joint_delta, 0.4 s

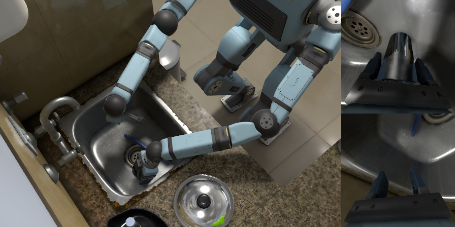R joints 73 -13 -47 23 23 -107 77, 781 -66 886, -11 -39 -92, 76 57 -33, 51. L joints 66 14 -79 47 64 -53 12, 833 145 748, 39 -16 -91, 39 92 0, 71. Torso joints 249. Camera 1014 677 2151, -27 -42 -87, -79 61 -5

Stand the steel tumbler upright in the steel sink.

L500500500501499500501523
